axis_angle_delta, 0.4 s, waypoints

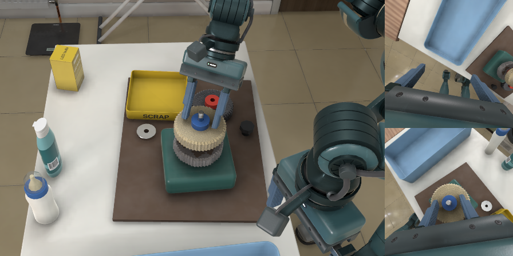R 535 -112 169, 38 36 -85, 70 -72 1, 50. L 543 198 253, 0 0 -100, 0 -100 0, 110. Base. Camera 813 379 804, -30 -57 -76, -91 42 5

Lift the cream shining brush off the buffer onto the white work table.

right position: -0.1 0.0 0.0; gripper: 3.1
base: 0.0 0.0 0.0
